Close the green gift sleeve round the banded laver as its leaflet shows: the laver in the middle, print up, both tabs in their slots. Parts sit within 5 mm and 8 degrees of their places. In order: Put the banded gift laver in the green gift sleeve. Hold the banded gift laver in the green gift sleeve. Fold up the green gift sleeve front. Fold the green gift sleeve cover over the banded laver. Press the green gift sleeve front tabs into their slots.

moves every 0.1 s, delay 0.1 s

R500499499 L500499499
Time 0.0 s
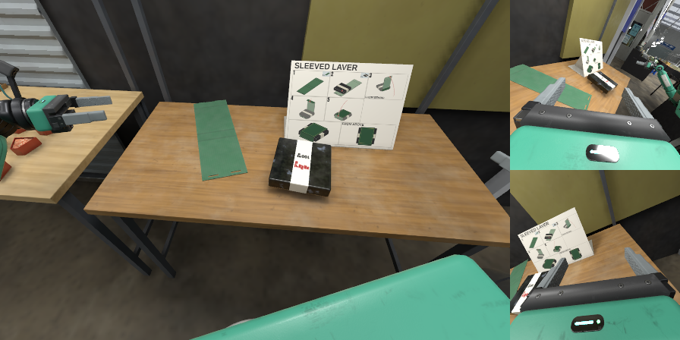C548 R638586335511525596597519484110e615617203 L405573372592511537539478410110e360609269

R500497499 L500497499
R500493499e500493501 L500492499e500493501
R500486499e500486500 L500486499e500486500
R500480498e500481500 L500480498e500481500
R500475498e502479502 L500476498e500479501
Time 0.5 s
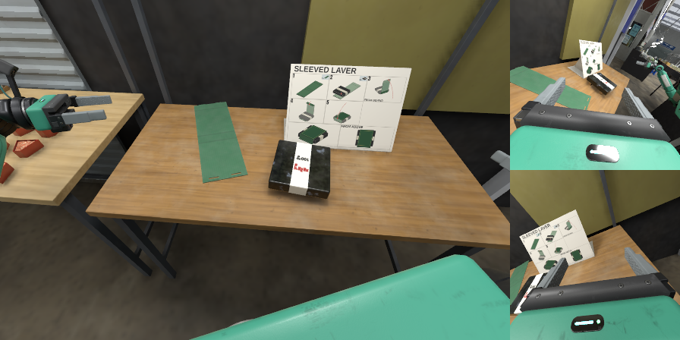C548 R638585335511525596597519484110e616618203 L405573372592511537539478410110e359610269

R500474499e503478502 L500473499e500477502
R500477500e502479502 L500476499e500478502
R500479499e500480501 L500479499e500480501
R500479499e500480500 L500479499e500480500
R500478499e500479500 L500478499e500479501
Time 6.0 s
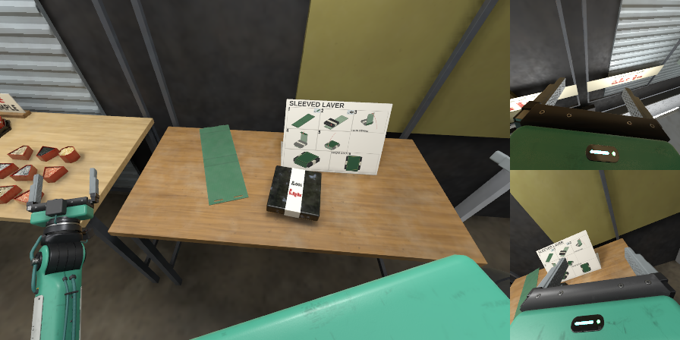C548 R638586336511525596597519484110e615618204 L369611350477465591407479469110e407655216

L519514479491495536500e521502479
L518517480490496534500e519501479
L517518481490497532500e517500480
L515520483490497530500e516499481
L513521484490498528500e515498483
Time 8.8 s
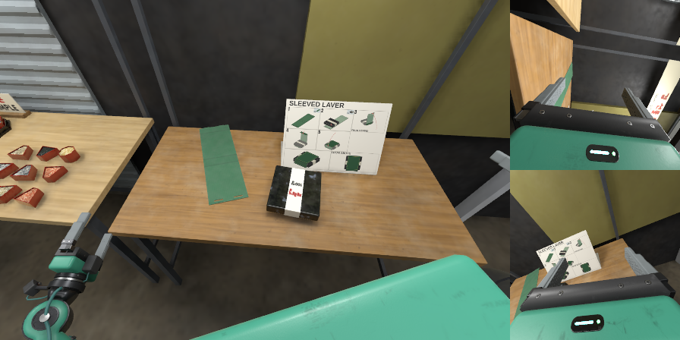C548 R638586336511525596597519484110e615618204 L386637328499499600503400499110e428653191

R480495514505492501500e505500507
R471493520507489501500e508500510
R464490524510487502500e509500514
R458487526512485503500e511501518
R453485527513484504500e513501521
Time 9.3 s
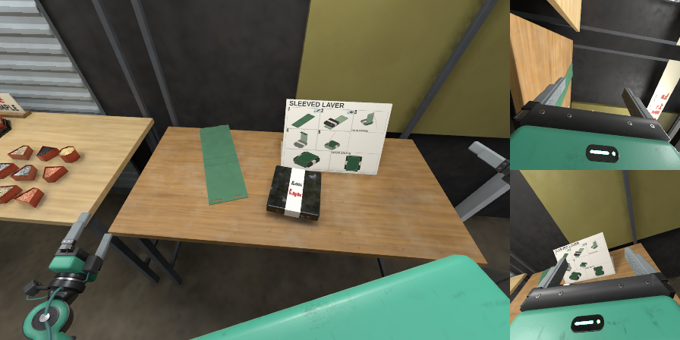C548 R626583345494514599598522502110e618618209 L386637328499499600503400499110e428653191

R450482527515485505500e514502525
R450480526516486507500e514502529 L499499499
R451479525516487509500e514501532
R453480525515489511500e515499535
R457483524513493512500e515498537
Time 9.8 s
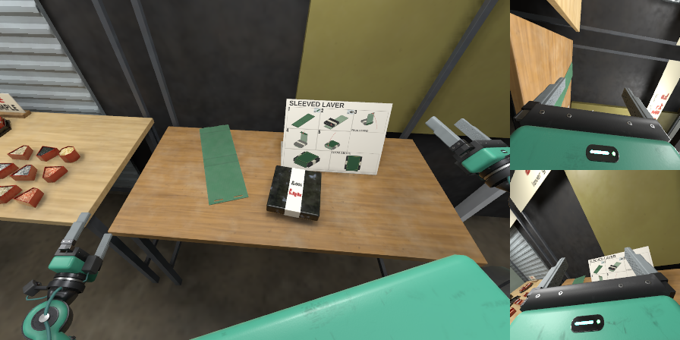C548 R603575358470488595591526532110e626618223 L386637327499499600503400499110e428653191

R462489525510497512500e514496539
R467491524507499510500e511497540
R471483521507499507500e505502542
R471473519508498505500e502505546
R469469516509496503500e500503546
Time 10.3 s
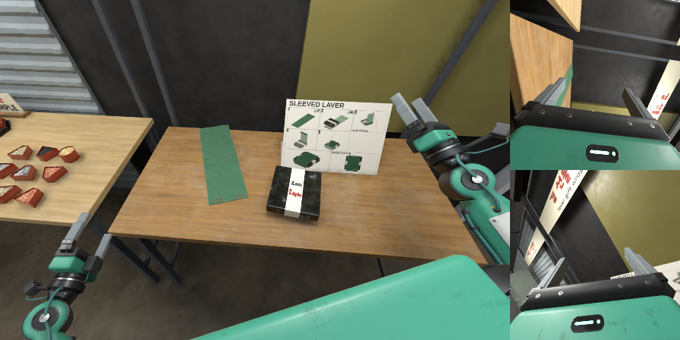C548 R581566373467461586581536547110e632617244 L386637327499499600503400499110e428653191

R459480513505491501500e499501543
R440498511499484498500e498498543
R429511507495479495500e498495542
R427516501494477493500e498491540
R431517496493478492500e500488537
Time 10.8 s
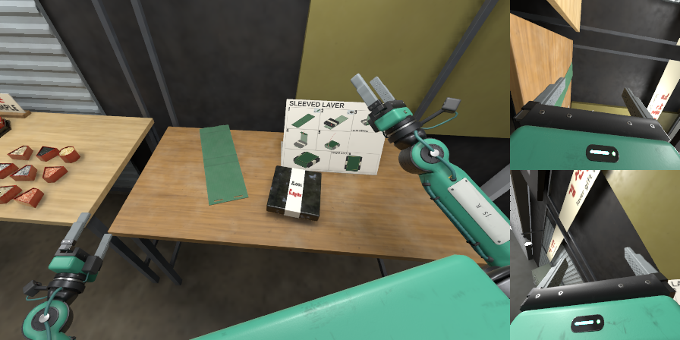C548 R555561381449458575568534565110e632617268 L386637327499499600503400499110e428653190

R437518492493479492500e500485535
R443519488494480491500e500484532
R450519486495481491500e501483529
R457520485495483490500
R464520484495485490500
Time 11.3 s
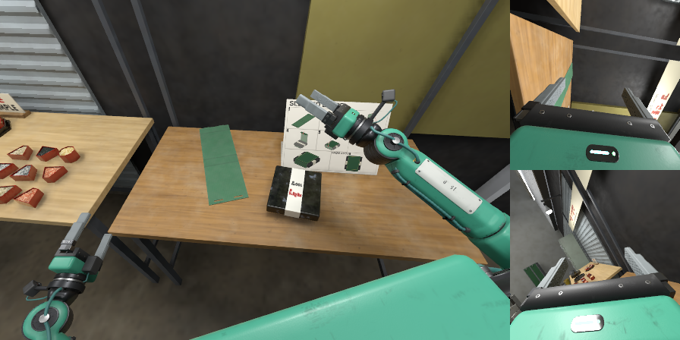C548 R523571377420474555546534582110e632610286 L386638327499499600503400499110e428653190

R471520484496486491500e501483519
R476519484496487492500e501484517
R481518486496489492500
R486515488497491493500
R490513489497492494500e501486510
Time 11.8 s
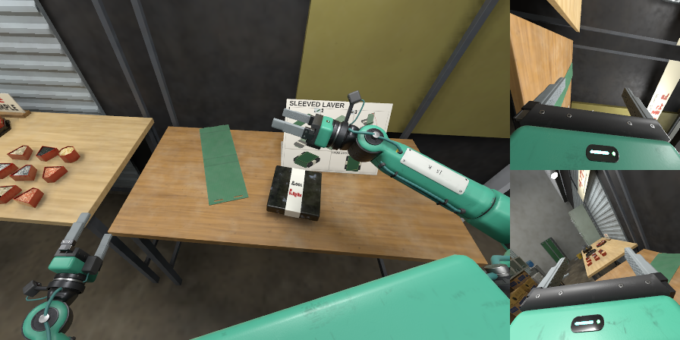C548 R508581370407492535530534589110e633601296 L386637327499499600503400499110e428653190

R492512490497494494500
R495509492498495495500
R496507494499496497500
R498504496499498498500e500495504
R499502497e501494503
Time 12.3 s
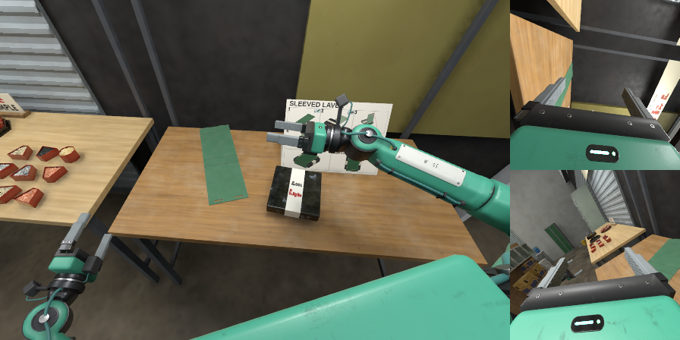C548 R504588366403501525523536590110e633596299 L386638327499499600503400499110e428653190

hold
R499499498
hold
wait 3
R499498498
hold
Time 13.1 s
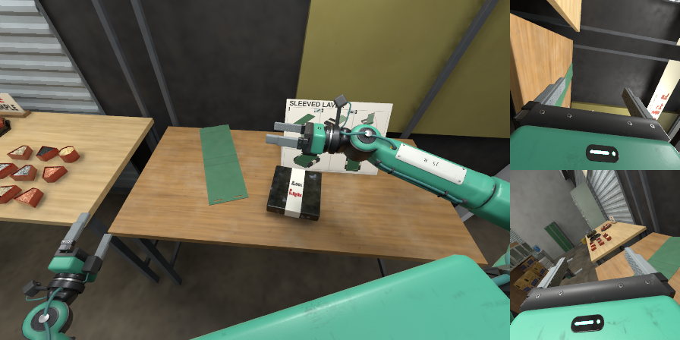C548 R504588366403502524523536590110e634594300 L386637327499499600503400499110e428653190

R500498498
hold
hold
hold
B500497499
B500490497
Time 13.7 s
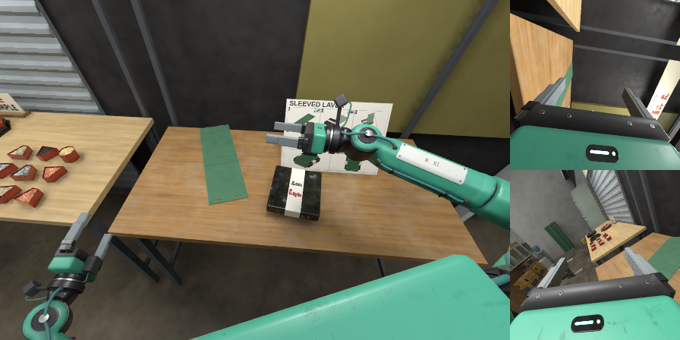C548 R504588365403502524523536590110e634594300 L386637327499499600503400499110e428653190

B499480494
B498471490
B498462487
R503500499500499500500 B498454485
B497447483
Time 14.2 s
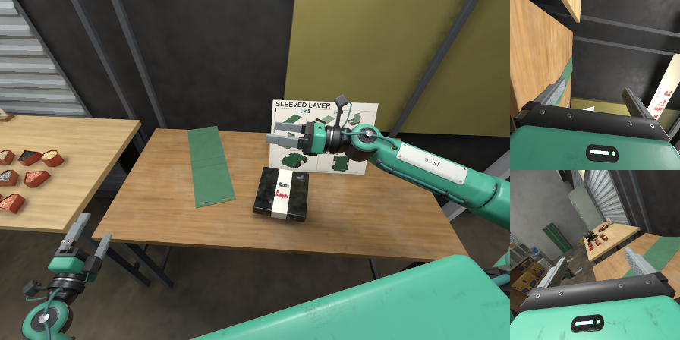C548 R504588366403503524523536590110e635594300 L386637327499499600503400499110e429653190

B496442481
B496438479
B496434478
B496431477
B496430477
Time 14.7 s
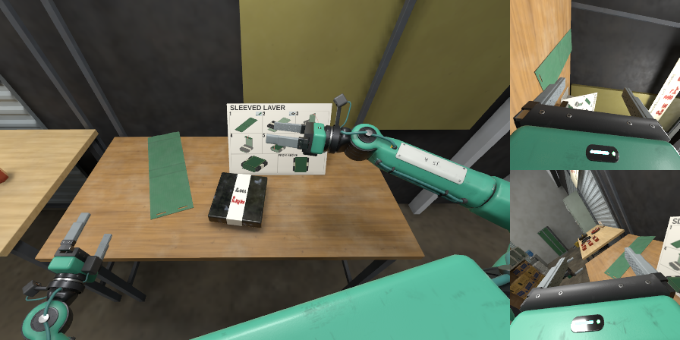C548 R504588365403503523523536590110e634594300 L386637327499499600503400499110e428653190

R501499499 B496431477
B496432477
B496436479
B497440480
B497446482
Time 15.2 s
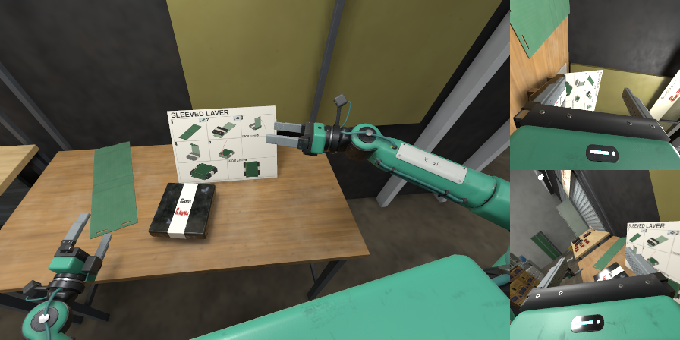C548 R504588365403502523523536590110e633594300 L386637327499499600503400499110e427653190

B497453484
B498460487
B499469490
B499478492
B499487495
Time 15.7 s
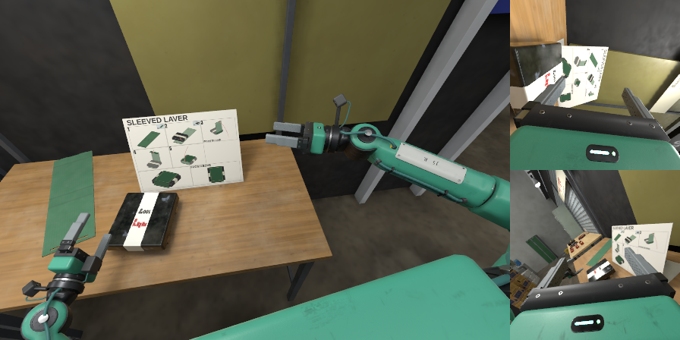C548 R503588365403502523522536590110e632594300 L385637327499499600503400499110e427653190

hold
hold
hold
hold
hold
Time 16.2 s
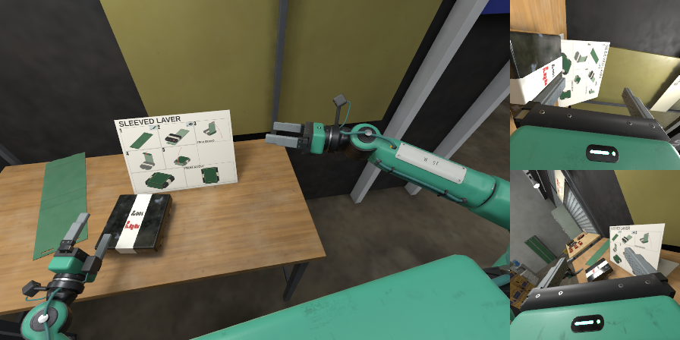C548 R504588365403503523523536590110e634594300 L386638327499499600503400499110e428653190

hold
hold
hold
L503508490493500499500
L507517480486500499496
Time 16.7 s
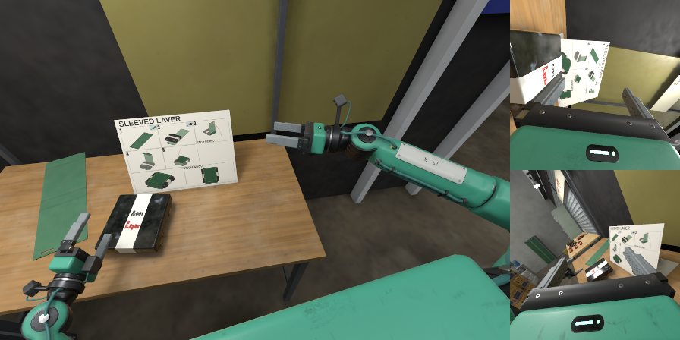C548 R504588365403503523523536590110e634594300 L386637327499499600503400499110e428653190

L508524475483499498500
L508529477484499498496
L508535484489500499500
L506540491494500499500
L503540499500500499500
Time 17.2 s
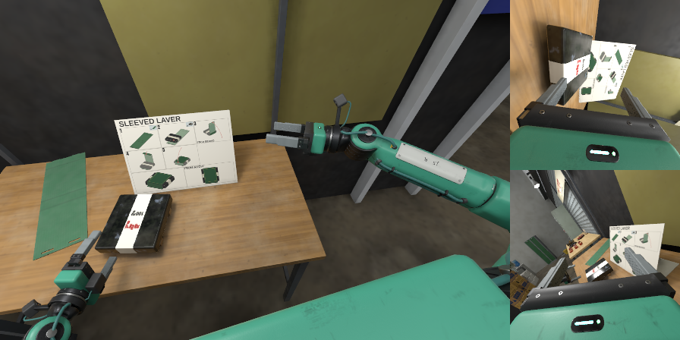C548 R504588366403503523523536590110e633594300 L390651317499524597501403524105e435650183

L501536504503500500500
L499522503503500500500
hold
hold
hold
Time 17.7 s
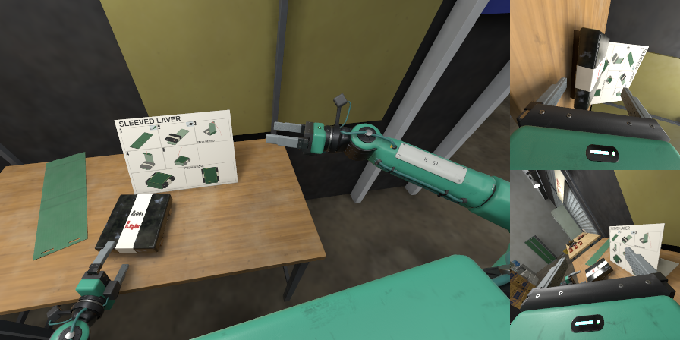C548 R504588366403503523523536590110e634594300 L391666318499522597500403522105e433649181

hold
hold
L499502510502500500500e492503507
L499505520505500500500e489507516
L499505523505500500500e492508520
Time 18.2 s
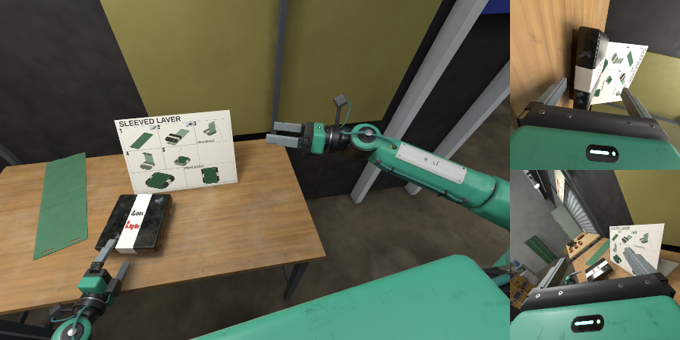C548 R504588366403503523523536590110e634594300 L391666321499520598500402520105e431650182

L499503522503500500500e495507520
L499501520502500500500
L499500518502500500500
L500500510
L500500503
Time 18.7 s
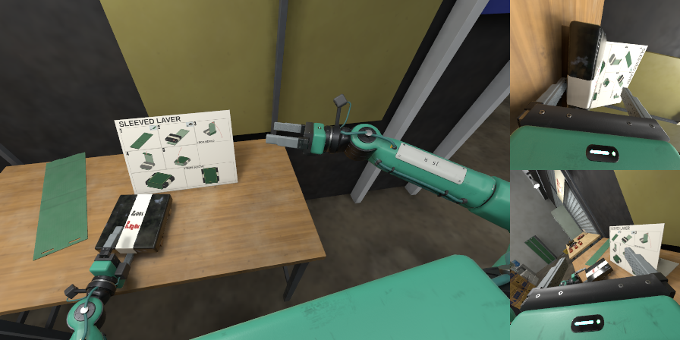C548 R504588365403503523523536590110e634594300 L391668331499515599500401515105e428653192

hold
hold
L499499499501500500460
L499499499501500500460
L500499499500500500460
L500499499500500500460
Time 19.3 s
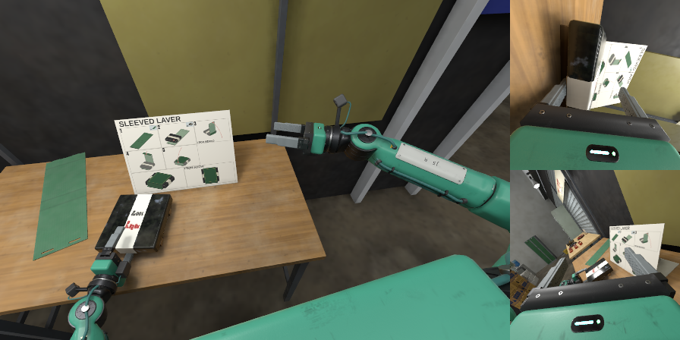C548 R504588365403503523523536590110e634594300 L391668332499514599500401514084e428654193

L500499499500500500460
L499499499500500500460
L499499499500500500460
hold
L500498498
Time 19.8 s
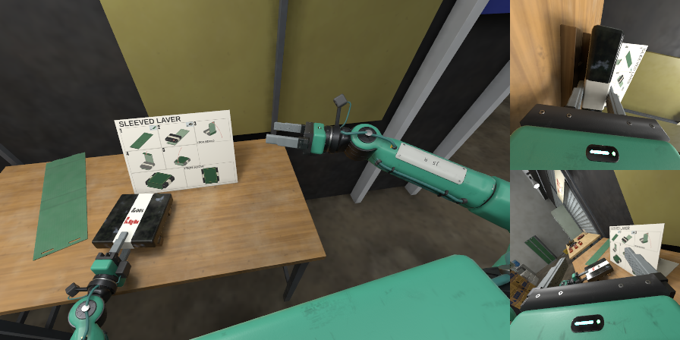C548 R504588365403503523523536590110e634594300 L391668332499515599500401515039e428654193

L500491496
L500482493
L499478492
L500479492
L500486495
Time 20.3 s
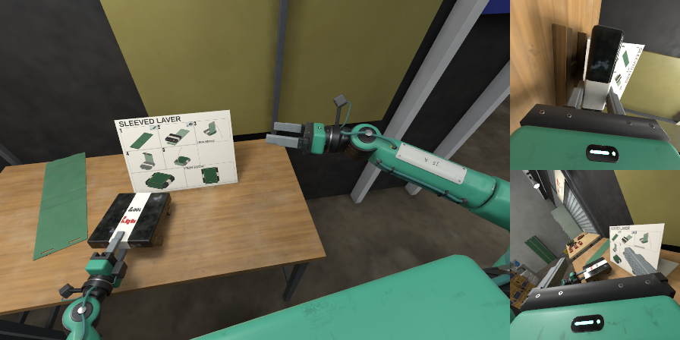C548 R504588365403503523523536590110e634594300 L391663330499516599500401516039e430653191

hold
hold
L499498500
R497500497500499499500 L501496496501501500500
R485507490502497493500 L510490480501507500500
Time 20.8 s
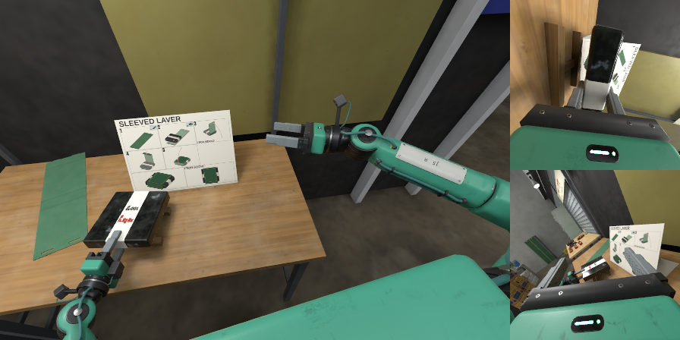C548 R504588365403503523523536590110e634594300 L391660329499516599500401516039e430653190

R471515482504494487500 L519483463500514500500
R464518477505492485500 L522482456500518501500
R463519477505491484500 L522483459500518501500
R465519478505491484500 L522485465499518501500
R465519479505491484500 L521487471499519501500e478484480
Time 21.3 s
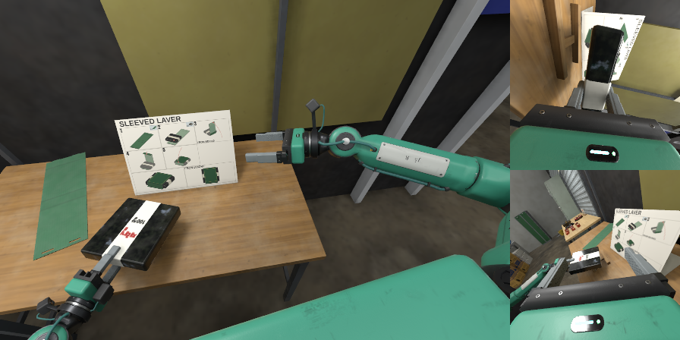C548 R490596358403522513519526595110e629586314 L400653313522517596505401516039e419644173

R466520479505491484500 L519491478500519501500
R465520479505492483500 L518494483500518501500
R466520479505492483500 L517498490499518500500
R466519478505492484500 L516501496499518500500
R467519479504491484500 L514504504499518501500
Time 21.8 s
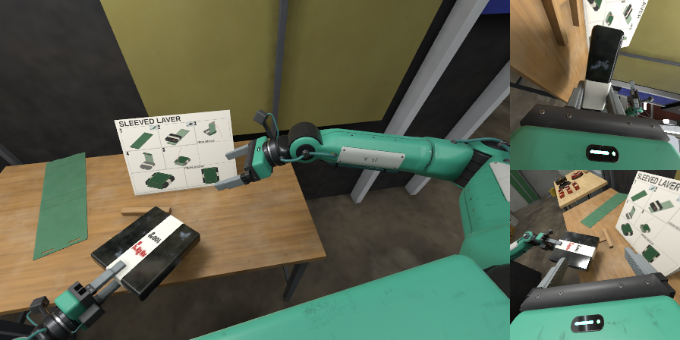C548 R471607347413549502509512599110e611584331 L411649302553521582513402516039e406638167

R467518479504491484500 L513506509499518501500
R467518479505492484500 L511510516499518501500
R468519479505492484500 L510512521499519501500
R468519480505492484500 L508515527499518501500
R470517481505492485500 L507515529499516500500e483511557
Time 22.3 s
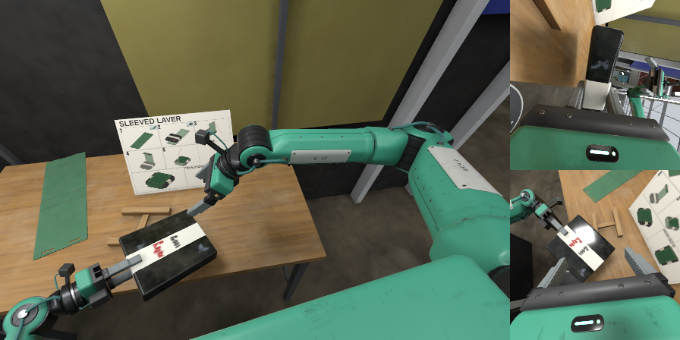C548 R453618336432573495496503600110e584584346 L418654309578525558520403514039e389640185

R483510487503495491500 L504509519500510500500e492508537
R496502494501498497500 Le498503514
hold
R503497498
L501499500500500499500
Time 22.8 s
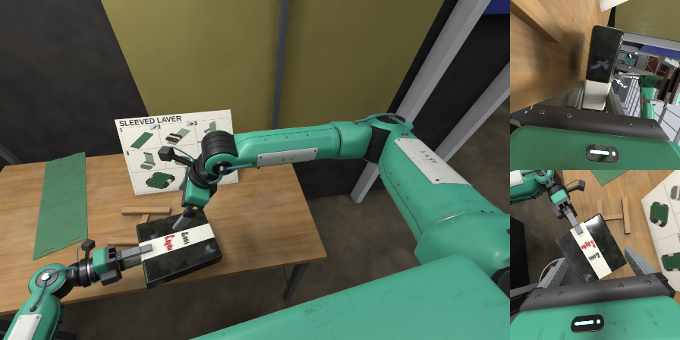C548 R445623331443582494488500599110e568582350 L419658317586526545523403511039e384643200

hold
R500500501
R501500501
hold
R502499499
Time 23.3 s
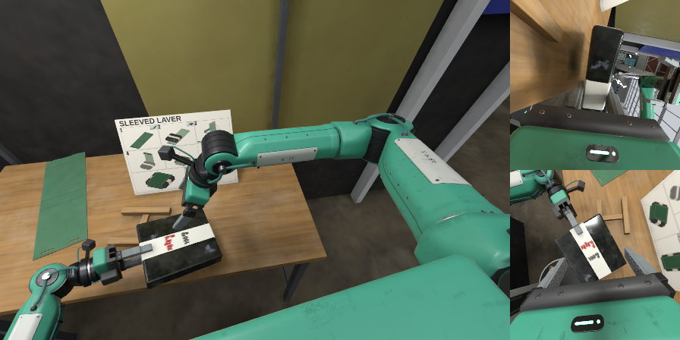C548 R445623331443582493488500599110e568582349 L419658317586526544523403512039e384643200

L501498499
hold
B501502500
B504507500
B508514500
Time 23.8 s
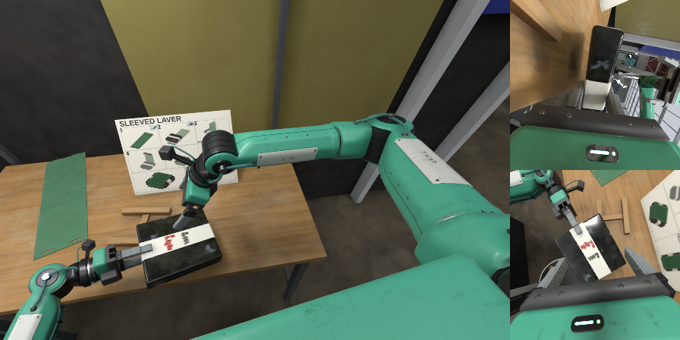C548 R445623332443582494488500599110e568582350 L419658317586526545523403512039e384643200

B512522500
B516529500
B520536501
B524542501
B527548501
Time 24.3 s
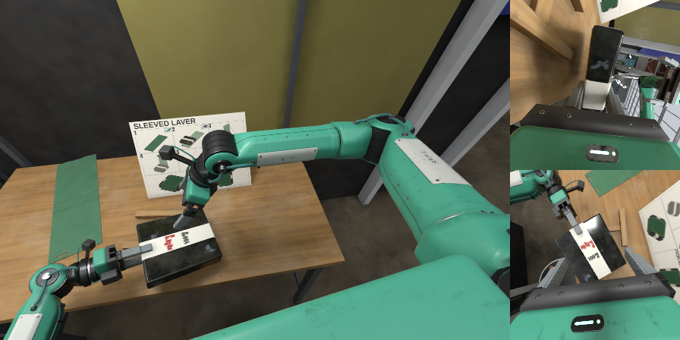C548 R445623332443582493488500599110e570582349 L419658317586526545523403512039e386643200

B529552500
B531556500
B533559501
B534561501
B535562501
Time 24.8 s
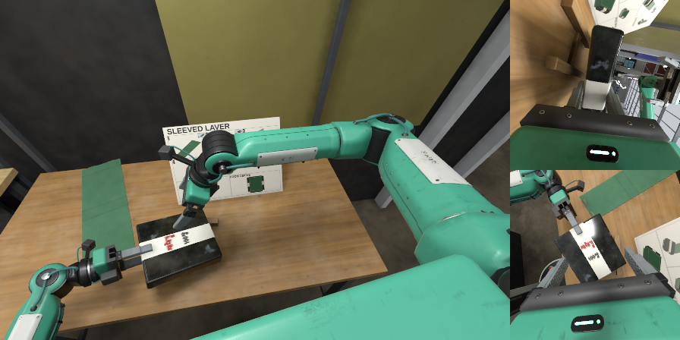C548 R445623332443582493488500599110e568582350 L419658317586526545523403512039e384643200

B535562501
B534561501
B533559501
B531556501
B529552501
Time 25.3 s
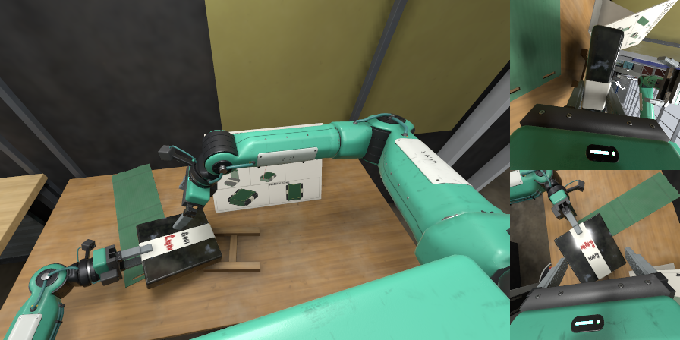C548 R445623331443582493488500599110e572582349 L420658317586526544523403512039e388643199

B526547501
B524542500
B520536500
B516529500
B512522501
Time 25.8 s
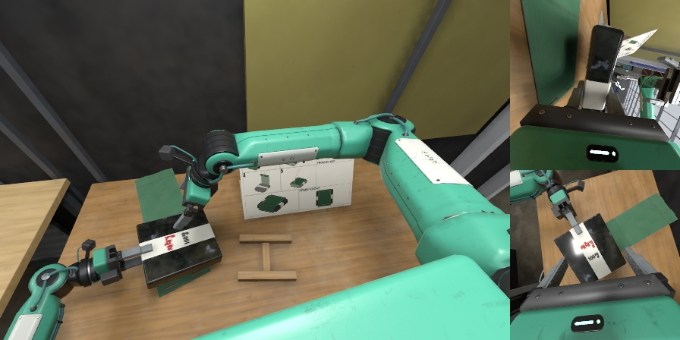C548 R446623331443582493488500599110e571582349 L420658317586526544523403512039e387643199

B508514500
B504506500
hold
hold
hold
